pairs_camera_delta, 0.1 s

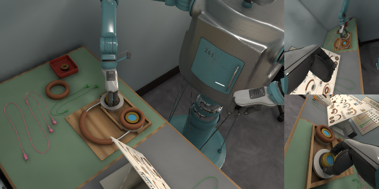R -126 13 1200, -11 64 76, 11 77 -63, 48, tips 14 15 125, 22 79 125, 4 79 125. L 286 64 860, -10 65 75, 99 17 -1, 0, tips 21 -44 80, 18 -45 123, 6 -44 75. Base. Camera 969, 10 -65 -75

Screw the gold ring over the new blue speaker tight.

R: position x=+0 y=+1 z=+1 rotation rx=-1.6 ry=+9.3 rz=+10.4 grip=-15 thumb thumb_x=+5 thumb_y=+22 thumb_z=-5 index index_x=-1 index_y=-15 index_z=-3 middle middle_x=+0 middle_y=-6 middle_z=-1 | L: position x=+0 y=+0 z=+0 thumb thumb_x=+0 thumb_y=-1 thumb_z=+1 index index_x=-1 index_y=-2 index_z=+0 middle middle_x=+0 middle_y=+0 middle_z=+0 | base forward=+0 left=+0 turn_left=+0.0
